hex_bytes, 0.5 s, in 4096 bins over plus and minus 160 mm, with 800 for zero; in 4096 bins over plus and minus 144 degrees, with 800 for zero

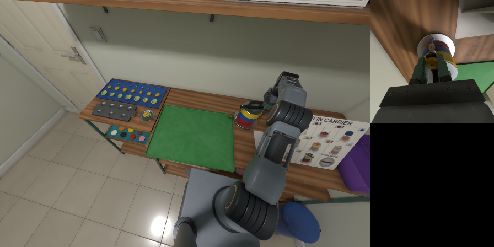R 516 579 537, 0 100 0, -14 0 -99, 24. Base. Head 14 55. Camera 744, 0 82 57, 100 0 0

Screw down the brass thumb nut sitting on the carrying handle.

7FE7FE8028017FFB68D2B800800800800800
